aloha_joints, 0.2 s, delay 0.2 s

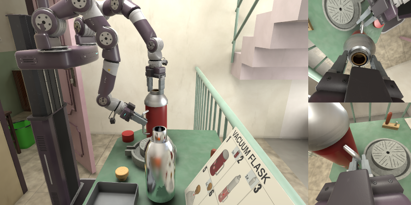R joints -7 62 74 60 1 -71 0, 423 -147 133, 81 9 -58, 11 -99 1, 15. L joints -32 62 11 69 0 40 -101, 482 -76 273, -1 1 -100, -73 69 1, 70. Torso joints 933. Base. Camera 520 -1014 539, -5 94 -33, 100 4 -2
[-0.561, 1.078, 0.186, 1.197, -0.002, 0.692, -1.766, 0.75, -0.122, 1.083, 1.291, 1.053, 0.011, -1.240, -0.005, 0.16, 0.933, 0.000, 0.000, 0.000]

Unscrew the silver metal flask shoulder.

[-0.560, 1.074, 0.191, 1.199, -0.002, 0.687, -2.033, 0.75, -0.122, 1.087, 1.289, 1.051, 0.012, -1.236, -0.005, 0.00, 0.933, 0.000, 0.000, 0.000]
